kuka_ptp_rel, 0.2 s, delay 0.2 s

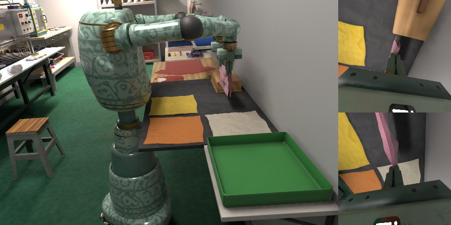R joints 100 16 -105 70 -108 96 -67, 545 -96 192, -1 0 -100, 100 -1 -1, 2. L joints 93 16 -93 69 124 -105 -5, 546 90 191, 0 0 -100, 100 -1 0, 2. Torso joints 436. Base. Camera 259 -1357 583, -1 91 -42, 100 -2 -7

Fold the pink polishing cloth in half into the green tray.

R: GRIP(0.0)
L: GRIP(0.0)
